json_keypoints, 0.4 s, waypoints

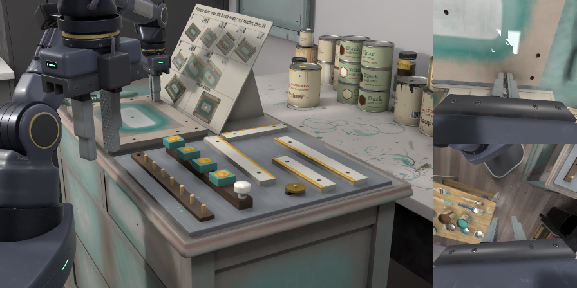R 353 -183 237, 0 0 -100, 50 86 -1, 26. L 189 726 39, 0 0 -100, -58 82 0, 6. Base. Camera 587 -814 480, -14 93 -35, 99 14 -1
{"right": {"points": [353.3, -182.9, 357.4, 341.1, -203.3, 237.5, 364.4, -163.3, 237.2]}, "left": {"points": [188.6, 725.9, 158.7, 181.0, 737.2, 38.8, 196.2, 715.7, 38.7]}, "base": [0.0, 0.0, 0.000]}

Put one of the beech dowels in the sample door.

{"right": {"points": [353.5, -182.9, 357.4, 341.1, -203.2, 237.5, 364.4, -163.2, 237.3]}, "left": {"points": [188.6, 725.2, 156.7, 176.8, 742.1, 36.8, 200.2, 709.2, 36.7]}, "base": [0.0, -0.1, 0.000]}
